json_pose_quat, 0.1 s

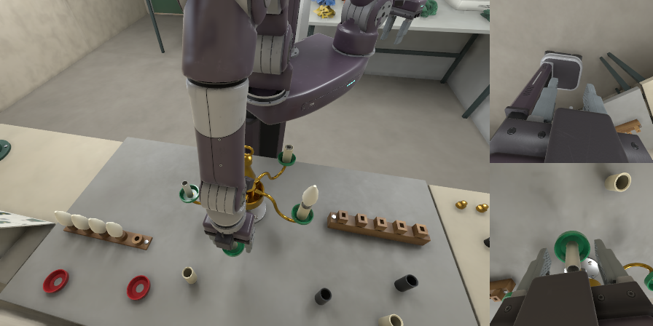R 257 -447 142, -1 1 -100, -79 -62 0, 70. L 73 411 330, 0 0 -100, 100 -5 0, 42. Base. Camera 445 -539 670, -52 38 -76, 61 79 -3
{"right": {"position": [0.257, -0.447, 0.142], "rotation": [0.003, -0.899, 0.438, 0.010], "gripper": 0.070}, "left": {"position": [0.073, 0.411, 0.330], "rotation": [0.000, -0.726, -0.688, 0.002], "gripper": 0.042}, "base": [0.000, 0.000, 0.000]}

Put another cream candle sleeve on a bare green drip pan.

{"right": {"position": [0.272, -0.439, 0.188], "rotation": [0.003, -0.906, 0.423, 0.010]}, "left": {"rotation": [0.000, -0.726, -0.688, 0.003]}}
